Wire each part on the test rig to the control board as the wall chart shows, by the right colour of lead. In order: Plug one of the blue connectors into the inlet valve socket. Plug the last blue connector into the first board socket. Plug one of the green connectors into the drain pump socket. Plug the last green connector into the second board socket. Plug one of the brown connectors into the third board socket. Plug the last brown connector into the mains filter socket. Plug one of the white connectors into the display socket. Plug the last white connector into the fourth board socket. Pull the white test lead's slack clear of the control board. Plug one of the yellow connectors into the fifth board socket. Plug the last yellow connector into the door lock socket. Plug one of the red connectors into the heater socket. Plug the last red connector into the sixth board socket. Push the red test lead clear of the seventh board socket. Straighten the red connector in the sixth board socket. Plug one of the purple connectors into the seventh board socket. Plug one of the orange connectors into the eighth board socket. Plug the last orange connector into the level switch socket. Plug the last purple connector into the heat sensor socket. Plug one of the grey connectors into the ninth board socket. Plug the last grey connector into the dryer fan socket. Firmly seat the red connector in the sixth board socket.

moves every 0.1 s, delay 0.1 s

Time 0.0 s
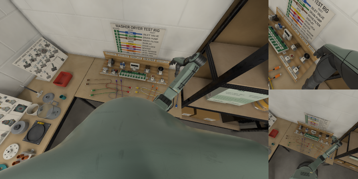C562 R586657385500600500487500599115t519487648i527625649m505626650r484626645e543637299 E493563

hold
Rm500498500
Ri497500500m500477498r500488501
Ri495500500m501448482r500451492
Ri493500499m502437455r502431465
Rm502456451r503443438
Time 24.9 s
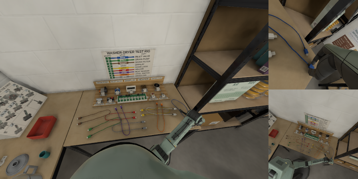C546 R625689334507599487589500546007t520538648i521576649m508554576r487552568e532655273 E483546

R498463508478506491500i500501501m500499508r500499506
R497472511473507488500t500498501i499501501m500500506r500499507
R496486511472507488500t500499500m500500504r500499506
R497499509474507489500t500497500i499502500m500500503r500498505
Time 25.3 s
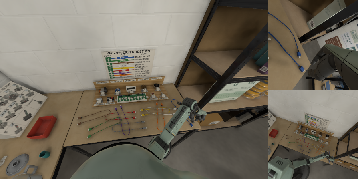C546 R625676336517588456593501538011t519535649i521578650m508553583r487550576e533649288 E483546

R498512507479506490500
R499521505484504492500m499500503
R499520503491502496500m499500503
R499514501497500499500
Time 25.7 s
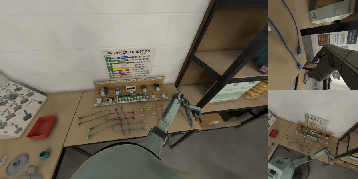C546 R624681338523569431595499530015t519533649i520580650m508553586r487548579e533644296 E483546

R499507500m500500502
Rm500500502
R500500500
hold
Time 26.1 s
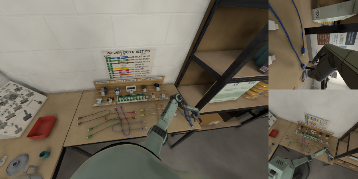C546 R624684338523568431595499530015t519533649i520580650m508552589r487548579e533644296 E483546

hold
hold
R500508498500498500500
R500516497500496500500
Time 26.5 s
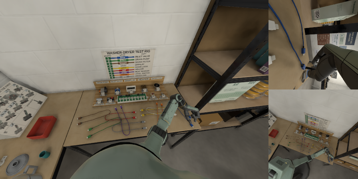C546 R624685338524568431595499531015t519533649i520580650m508552589r487548579e532645295 E483546

R500520496500496500500
R500519497
R500515497
R500509498
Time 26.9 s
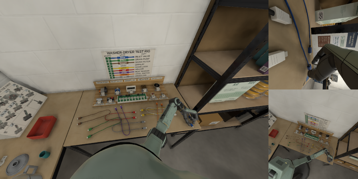C546 R624693337526568432594499535015t519533649i520580650m508552589r487548579e531647293 E483546

R500504500
R500502500
hold
Rt501502500i500498500
Rt502505499i501495499
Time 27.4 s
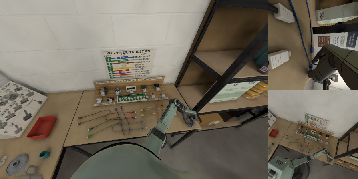C546 R625694337526568432594498535015t518532649i520580650m508552589r487548579e531647293 E483546

Rt502514497i502487497m500500497r500501497
Rt502521494i503480494m500500496r500500496
Rt502519494i503480494m500500496
Rt502517494i503481493m500500496r500500497
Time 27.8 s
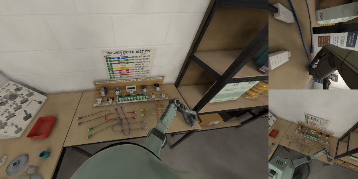C546 R625694337527568432594498535000t519543647i521572649m508552586r487548576e531647293 E483546

Rm500500496r500500497
Rt503518494i504479492m500500496r500500497
Rm500500496r500501497
Rm500500496r500501497
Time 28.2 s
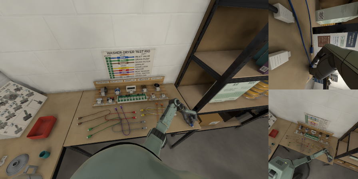C546 R625694337527568432594498535000t520543647i522572649m508553581r487549572e531647293 E483546

hold
R498500500t502519494i503478492m500501497r500501497
R493490502
R487478505500500500500
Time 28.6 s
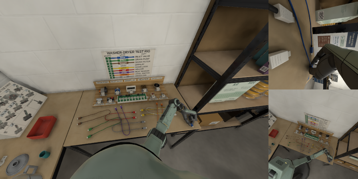C546 R623692337526568432594498535001t519542647i521571649m508553577r487550569e530647293 E483546

R473471510504500498500t503518494i503482493m500501499r500502499
R459471515508500497500t503520492i503479492
R451475517511500496500
R448479519513500496500i504479492
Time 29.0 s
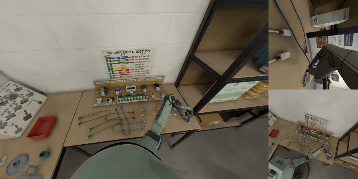C546 R608680343530575441593490535001t519543647i521571649m508554576r487552568e521652290 E483546

R446483520514500497500
R446486520514500498500
R445488519514500498500
R445489520515500498500
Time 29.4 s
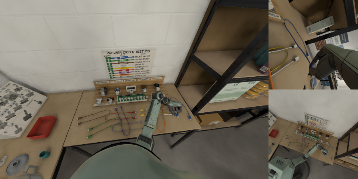C546 R584674352535584459592478532001t519543647i523572649m508554576r487552568e510657285 E483546

R445490521515500499500
R444491521514500500500
R444492521515500501500
R445493520515500501500
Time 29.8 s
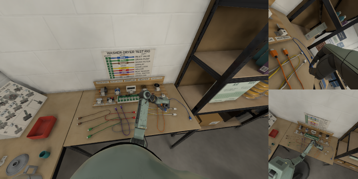C546 R560670362536591479591470527001t519543647i523572649m508554576r487552568e501659283 E483546

R445494520515499502500
R445494521515499503500
R445495521515500503500t504519493
R445495522515500504500
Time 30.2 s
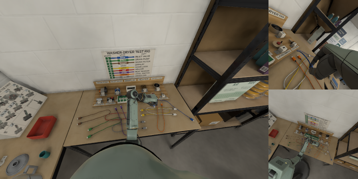C546 R536667372534594501592467521001t519543647i523572649m508554576r487552568e493659283 E483546

R445496522514499505500
R445497521514499505500
R446498521515500505500
R446498522515500506500
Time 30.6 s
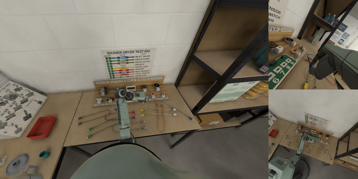C546 R512666382528593522594469514001t520543647i523572649m508554576r487552568e485658285 E483546

R446498522514499507500
R446499522514499508500
R447500522514499508500
R448500522514499508500
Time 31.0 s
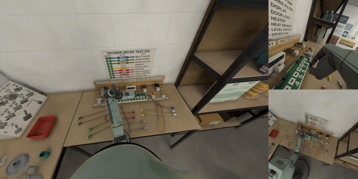C546 R487665392518589542597476508001t520543647i523572649m508554576r487552568e477655288 E483546

R448502523513499509500
R448504523513499510500
R449506524513499511500
R453508524512499511500
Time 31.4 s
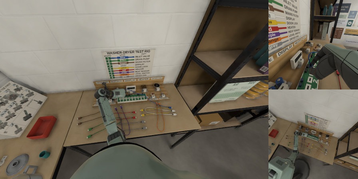C546 R464667403506580559599489505001t520543647i523572649m508554576r487552568e469651292 E483546

R462509521510499510500
R472510517507499508500
R484510513
R493509509
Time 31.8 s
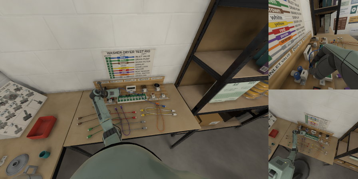C546 R450670412497574568600499505001t520543647i523572649m508554576r487552568e464647296 E483546

R498506504
Rt504517495i502482493
R500499500t503509497i500489496r500500499
Rt503506499i500492498
